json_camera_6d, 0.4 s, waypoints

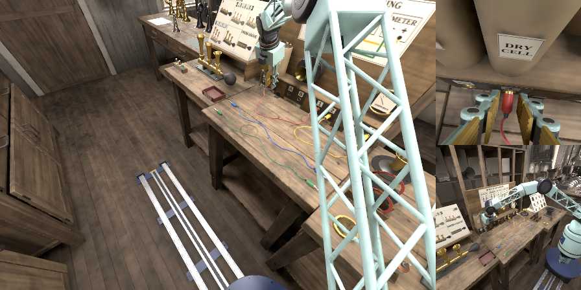R 307 -360 1029, 28 46 84, 60 60 -53, 30. Camera 603, 0 -66 -75
{"arm": {"position": [0.307, -0.360, 1.029], "rotation": [0.750, -0.651, 0.111, 0.600, 0.601, -0.529], "gripper": 0.030}}

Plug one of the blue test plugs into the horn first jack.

{"arm": {"position": [0.300, -0.368, 1.011], "rotation": [0.777, -0.624, 0.077, 0.555, 0.623, -0.551], "gripper": 0.030}}
